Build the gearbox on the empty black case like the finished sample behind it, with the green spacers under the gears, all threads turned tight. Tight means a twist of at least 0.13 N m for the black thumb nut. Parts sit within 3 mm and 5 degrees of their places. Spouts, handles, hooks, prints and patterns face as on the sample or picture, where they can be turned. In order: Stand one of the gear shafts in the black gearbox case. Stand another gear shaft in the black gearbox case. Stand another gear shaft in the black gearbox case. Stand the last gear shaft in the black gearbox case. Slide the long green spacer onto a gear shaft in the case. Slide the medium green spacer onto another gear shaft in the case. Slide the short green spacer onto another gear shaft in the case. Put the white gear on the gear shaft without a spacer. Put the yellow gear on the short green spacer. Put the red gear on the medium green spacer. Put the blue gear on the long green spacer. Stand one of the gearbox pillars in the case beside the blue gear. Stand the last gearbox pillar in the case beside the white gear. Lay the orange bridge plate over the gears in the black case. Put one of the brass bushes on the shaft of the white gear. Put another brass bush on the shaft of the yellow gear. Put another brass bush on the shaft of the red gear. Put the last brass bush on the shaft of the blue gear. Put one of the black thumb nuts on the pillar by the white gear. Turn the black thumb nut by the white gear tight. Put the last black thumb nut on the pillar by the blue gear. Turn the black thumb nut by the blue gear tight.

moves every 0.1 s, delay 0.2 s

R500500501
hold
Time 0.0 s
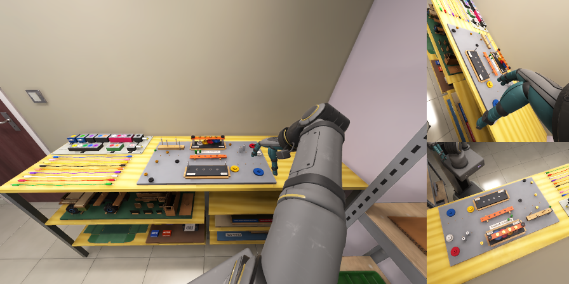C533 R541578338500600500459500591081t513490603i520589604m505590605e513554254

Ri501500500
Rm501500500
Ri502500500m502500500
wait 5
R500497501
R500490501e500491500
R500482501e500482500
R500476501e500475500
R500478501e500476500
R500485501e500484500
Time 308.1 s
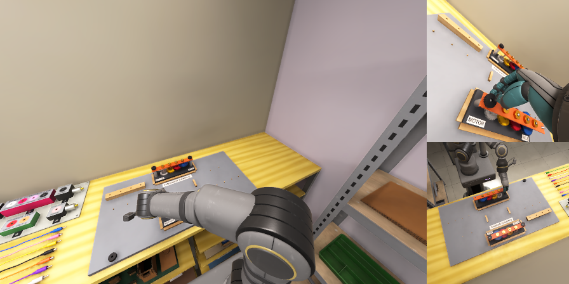C533 R449631334498600503483497598000t508543600i519543604m505549606e520551274

hold
R497500500m500493497
R496500501
R496500502
R496500503i500499500
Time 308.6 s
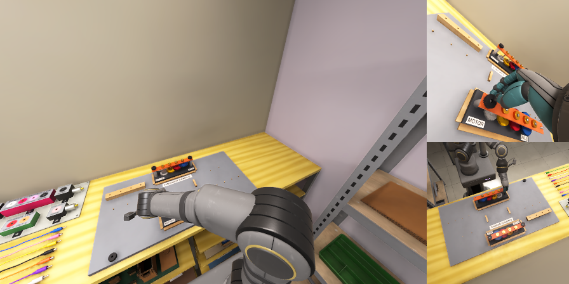C533 R449631334498600503483496598000t509542600i519542603m506548606e519551274

R497500503t504499501
R497500503
R497499503t504500501
R497498504
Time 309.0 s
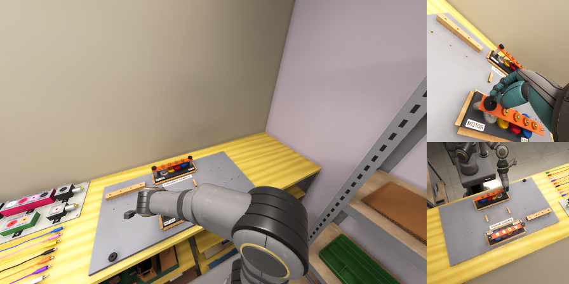C533 R448631336498600503483497598000t510541600i519542604m506547606e518551275

R497496504
R498494503
R499490502t502493504i501501502m500496500
R499488501t502495504i501499502m500495500
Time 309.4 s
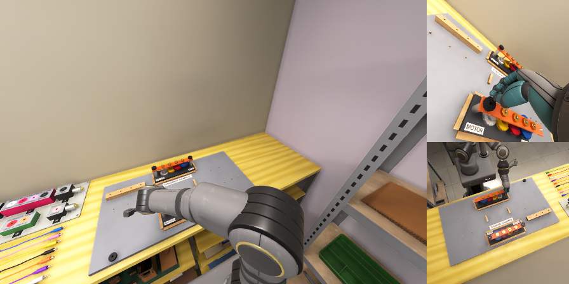C533 R447631337498600503483496598000t511541601i519542604m506547605e517551275

R500491501t502498503
Rt502502499i499497499m499496498
Rt501503499m499496498
Rm499497499
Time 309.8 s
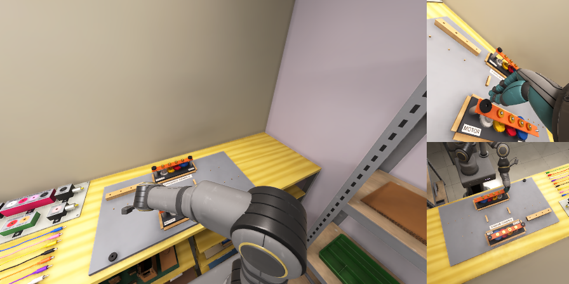C533 R447628337498600504483496598000t512536605i520541605m506544606e518551275

Rt501505499i500499500m500497499
hold
Rt501504499
Rt501503499i500499500
hold
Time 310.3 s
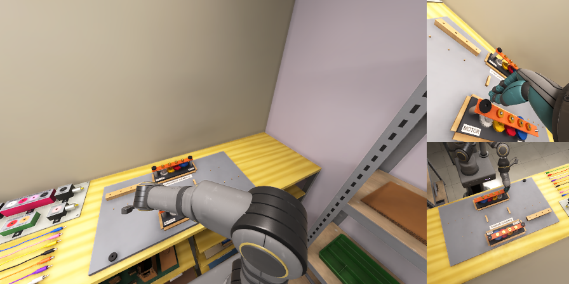C533 R447628337498600504482496598000t512536605i520541605m506543606e518551275

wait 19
R501500500500498500500t501502499i500501500m500499499
R501500500500496500500t501496500i501507501m500505500
R501500500500495500500t501487500i501514501m500513500
R500499500500494500500t501483500i501519500m500516500
R500499500500494500500i500515499m500513499
R501500499500494500500
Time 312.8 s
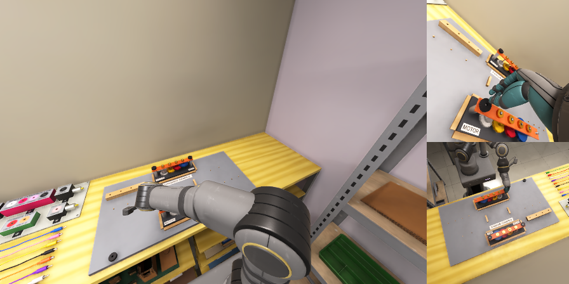C533 R447628337498600504476496597020t513523605i521554606m506556606e520551275

R501500499500495500500i499504500
R501500500500495500500
R501500500500494500500
R501500500500494500500
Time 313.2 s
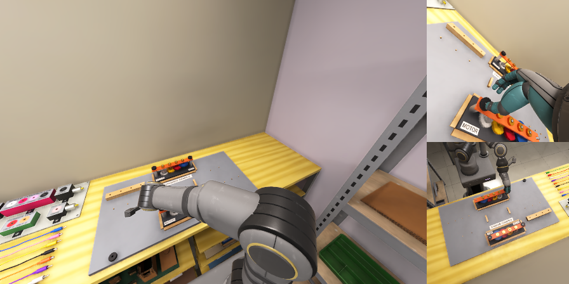C533 R447628336498600504471496596030t513518604i520560606m506561605e521551275

R501500500500494500500
R501500500500494500500
R501500499500494500500
R501500499500494500500
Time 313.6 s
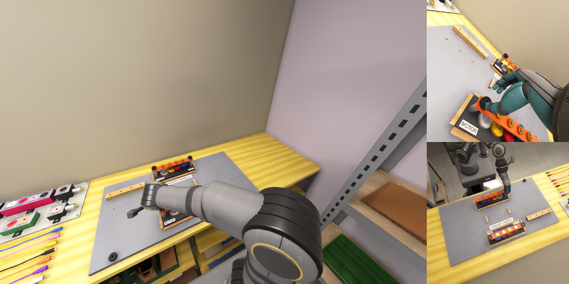C533 R447628336498600504464496593030t513518604i520560606m506561605e522551274

R500499499500495501500
R500499500500495500500
R500499500500494500500
R501500499500494500500
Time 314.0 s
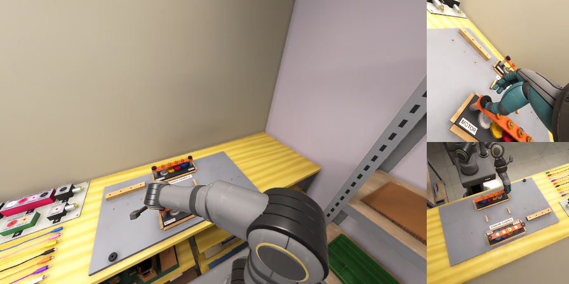C533 R447628336497600504458496591030t513518604i520560606m506561605e524551274

R501500499500494500500
R501500499500495500500
R501500500500494500500
R501500500500494500500
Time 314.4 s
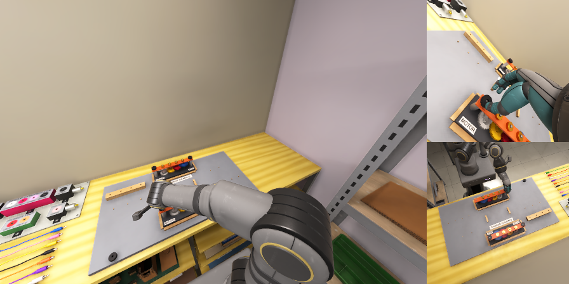C533 R447628335497600504452495587030t513518604i520560606m506561605e525551274

R501500500500494500500
R501500499500495500500
R501500499500495500500
R500500499500494500500
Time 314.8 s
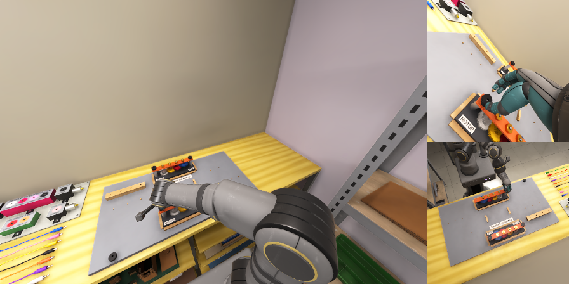C533 R448628335497600504445495584030t513518604i520560606m506561605e526551274

R500500500500494500500
R501500500500494500500
R501500500500494500500
R501499499500494501500
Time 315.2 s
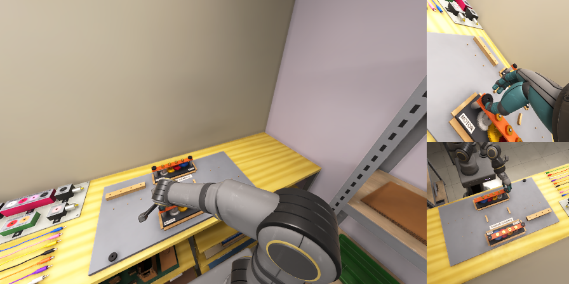C533 R448628334497600504440495580030t513518604i520560606m506561605e528551274

R501500499500494500500
R501500499500495500500
R500500500500495500500
R500499500500495500500
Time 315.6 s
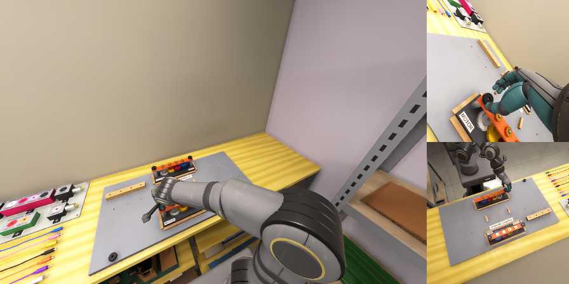C533 R448628334497600504434495575030t513518604i520560606m506561605e529551274

R500499500500495500500
R501500500500495500500
R501500500500495500500
R501500500500495500500
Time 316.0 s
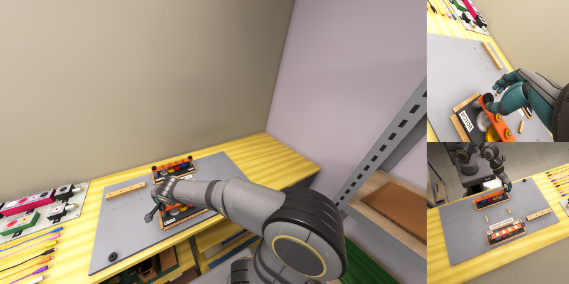C533 R448628333496600504430495571030t513518604i520560606m506561605e530551275

R500500500500495500500
R500501500500496500500
R500503499500496500500
R501506500500497500500
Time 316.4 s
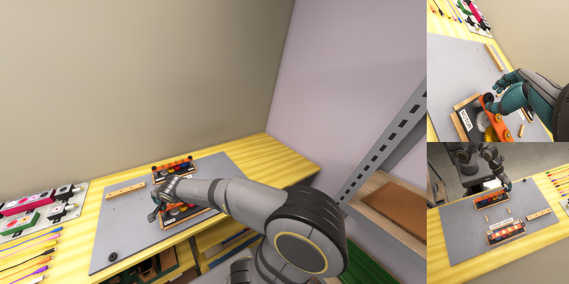C533 R448628333496600504426495567030t513518604i520560606m506561605e531552276

R501509500
R501511500
R500509501
hold
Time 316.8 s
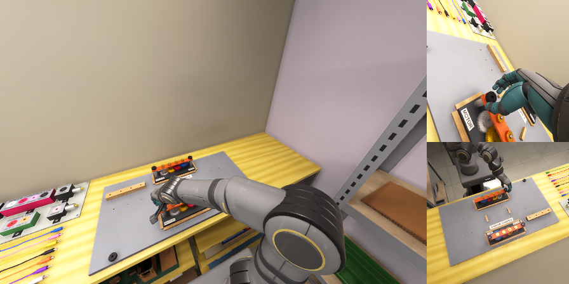C533 R448631333496600504424495565030t513518604i520560606m506561605e530552276

R500501501
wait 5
R500499501
hold
hold
hold
Rt500504500i500496500m500498500
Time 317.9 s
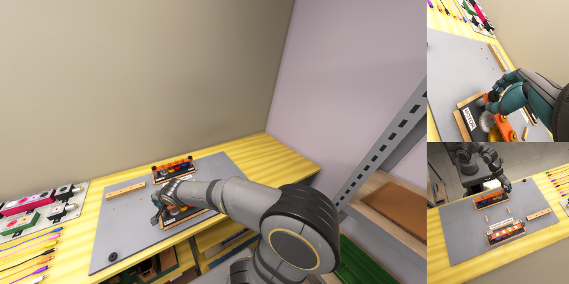C533 R448632333496600503424495565030t513518604i520560606m506561605e529551276

Rt500506500i500494500m500496500
Ri500494500
Rt500505500i500495500m500496501
Rt500499500i500498500m500496501
Rt500499500m500495500
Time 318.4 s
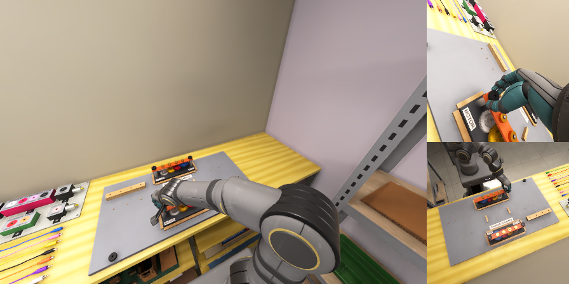C533 R448632333496600504424495565021t513523605i520555606m506557605e529551276

Rt501510497i499493498m499496498
Rt502521493i498488496m499492496
R500500500500501500500t502521493
R500500500500508500500m500492497
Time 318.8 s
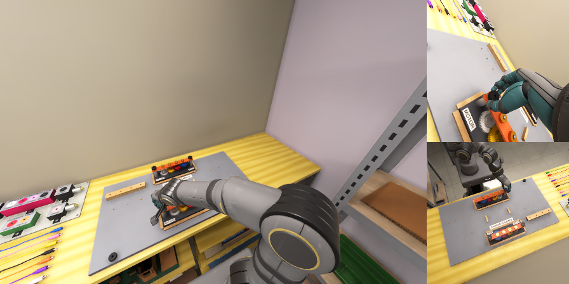C533 R448632333496600503424495565017t513524604i520553606m505554605e529551276

R500500501500516500500i499489496
R500500501500525500500t502518494
R500499501500532500500
R500499501500536501500
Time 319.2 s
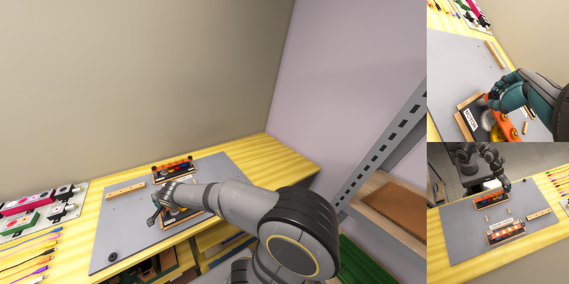C533 R448632333497600504439495579017t512525604i521553605m506554605e527551274

R500499501500538501500
R500499501500534501500t502516495i498491497m499493497
R500499500500528501500
R500499500500517500500
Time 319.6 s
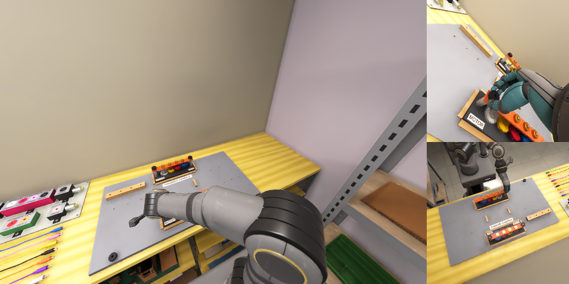C533 R448632333499600505476495597017t512524604i521553605m505554605e521551273

R500500500500508500500t503515495m500494497
hold
hold
hold
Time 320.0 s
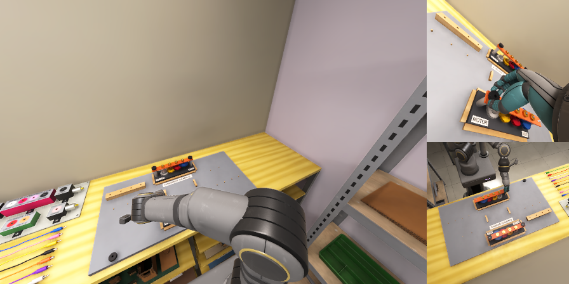C533 R448632333499600505487495599019t512523605i521553606m505555605e518551274

Rt501508498i499495499m500496499
Rt500500501i500499500m500499500
Rt500499500i500501500m500501500
Rt500499500i500502500m500502500
Rt500498500i500502500m500502500
Rt500497500i500503500m500503500
Rt501496500i500505500m500504500
R501499501i499505500
hold
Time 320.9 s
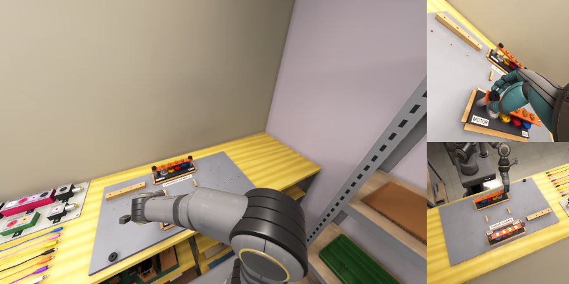C533 R448632333499600505487495599025t512520604i521557606m505559605e518551274

hold
R500500501500495500500
R500499501500485500500
R501499501500472500500
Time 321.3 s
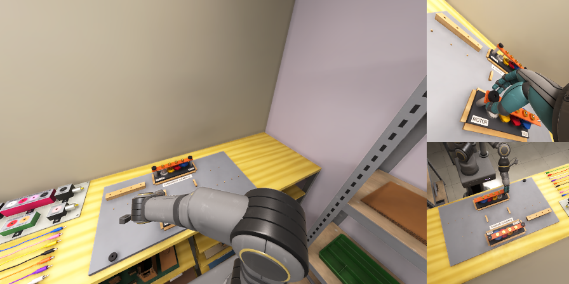C533 R448632333499600505486495599030t513519604i520561606m505561605e518551274

R502499501500460500500
R502500500500454500500e526501503
R501500501500457501500
R500500502500466501500
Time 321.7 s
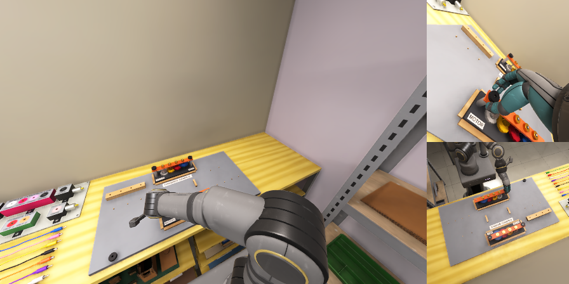C533 R448632333498600504448495585030t513518604i520561606m505561605e525551273

R500500503501480501500
hold
hold
hold
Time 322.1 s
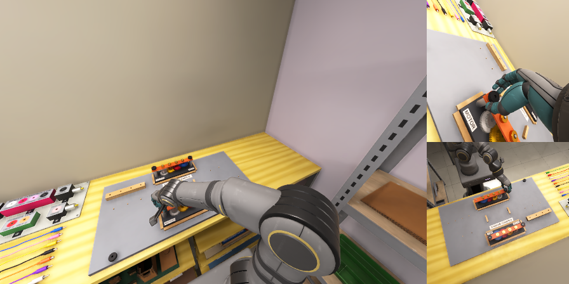C533 R448632333495600504425494566030t513518604i520561606m505561605e529551276

hold
Rt500504500i500495500m500496500
Rt500505500i500494500m500495500
Rt500505500i500494500m500495500
Rt500504500i500495500m500495500
Rt500503499i500498499m500499499
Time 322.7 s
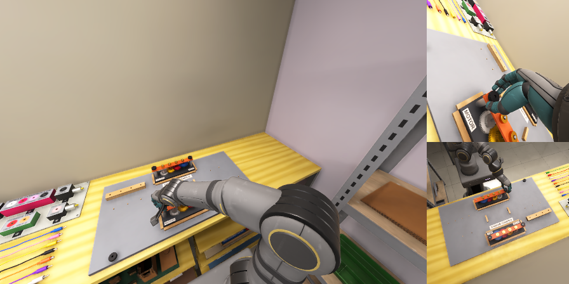C533 R448632333495600504425494566022t513522604i520555606m505556605e529551276

Rt501513497i499494498m500495498
Rt502522492i498489496m500491496
Rt503526489i498487495m500488495
R500499500500502500500
R500499500499508499500t502525490i498486495m499487495
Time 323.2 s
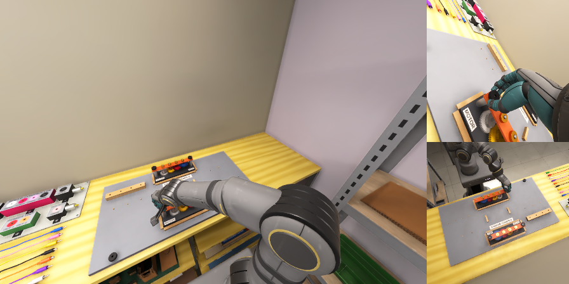C533 R448632333495600504425494566016t513525604i520553605m505554605e529551276

R500499500499517499500
R500500500499527499500
R500499501500534500500t504523491i497488496m500488495
R500499501501537500500t504521493i497489497m500489496
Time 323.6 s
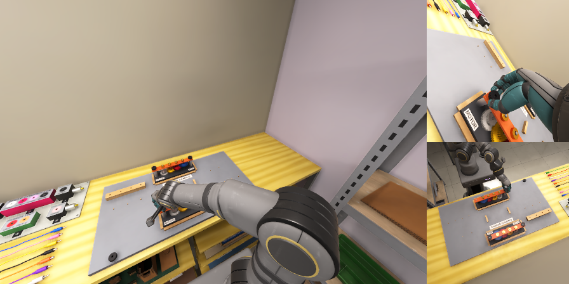C533 R448632333498600503441496580015t511526604i521552605m505554605e527551274

R500499501501537501500t504519493i497490497m500490496
R500499501501533501500t503518494m499491496
R501500501500526501500t503516495i498491497m499492497
R501499501500515500500t502515495
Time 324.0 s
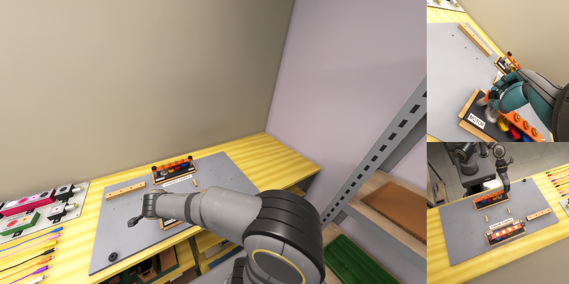C533 R448632333499600505474495596016t513525604i520553605m505554605e520551274

Ri499492497m500493497
hold
Rt502516495i498491497
Rt502518494i498490497m500492497
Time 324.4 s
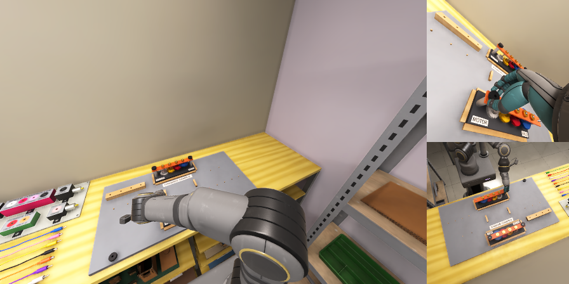C533 R448632333500600505487495599016t513525604i520553605m505554605e518551274

R500500500500502500500t502520493i498489496m500491496
R500500500499506500500
R500500500499511500500t502519493
R500499501500517500500
R501499500500520500500
R501499500500520500500
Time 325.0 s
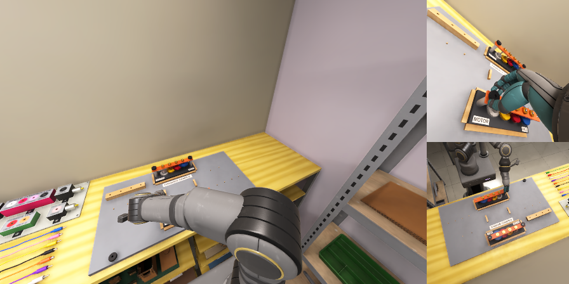C533 R448632333500600505498495600016t512525604i521553605m505554605e515551275

R501499500500516500500
hold
hold
hold
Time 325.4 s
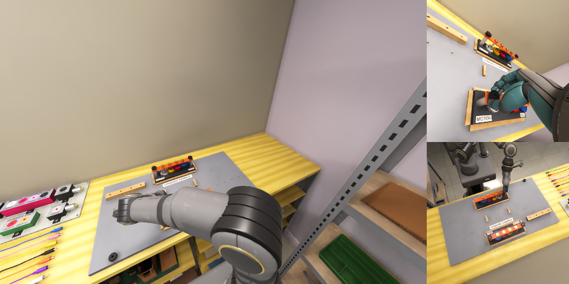C533 R448632333501600505518495598016t512525604i521553605m505554605e511552276

Rt503517494i498490497
Rt501508498i499496499m500496499
Rt500499500i500501500m500501500
hold
Rt500498500i500501500m500501500
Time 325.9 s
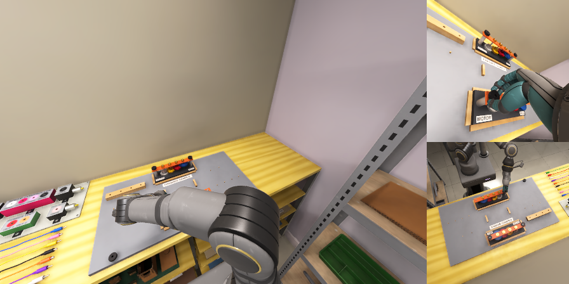C533 R448632333501600505518495598019t513524604i521555605m505556605e510552276

Rt500498500i500502500m500502500
Rt500496500i500503500m500504500
Rt500495500i499506499m500505499
Ri499504500m500503500
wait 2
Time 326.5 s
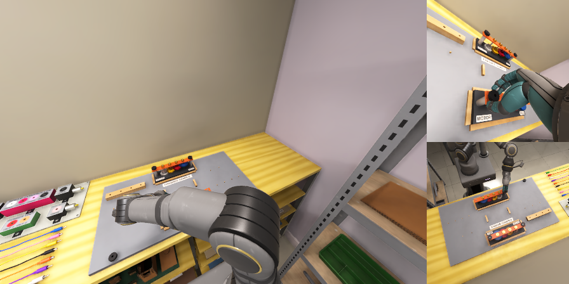C533 R448632333501600505518495598028t512520604i521559605m505560605e510552276

R500499501500492500500
R500499501500480500500
R501499501500466500500
R502499501500456501500
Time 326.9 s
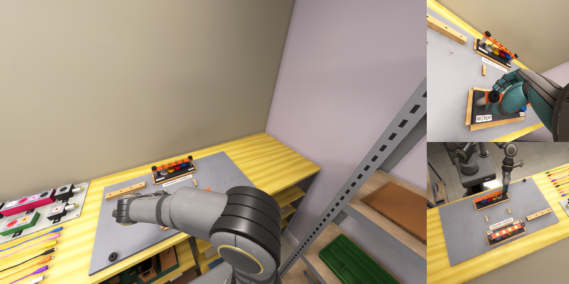C533 R448631333501600505505495600030t512518604i520561605m505561605e512552276

R502499501499451501500
R502500501499449500500
R501500501500452500500e525501503
R500500502501457501500
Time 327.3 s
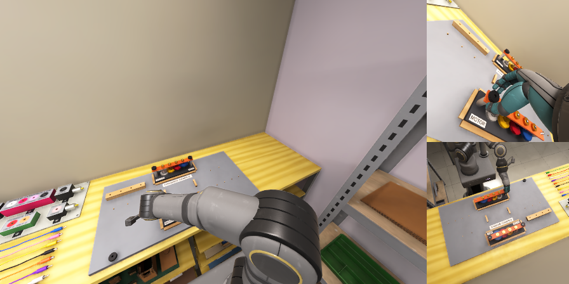C533 R448632333498600503450496587031t512518604i520561605m505561605e523551273

R500500502501470501500
R501500502501483501500
hold
hold
